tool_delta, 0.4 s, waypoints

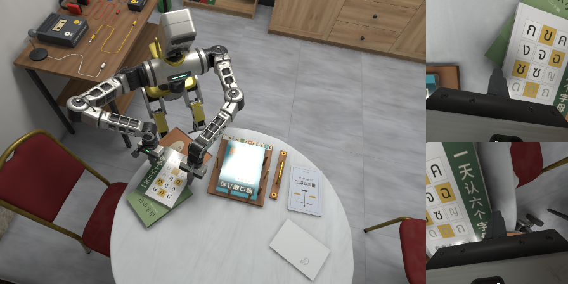R -234 1232 626, -6 98 -17, -89 3 46, 0. L -55 1232 527, -18 94 -29, -90 -3 44, 0. Base. Camera 1269, 3 86 51, 100 -4 0

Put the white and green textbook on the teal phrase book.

R502492480502500500500 L505509482497500500500 B500500500
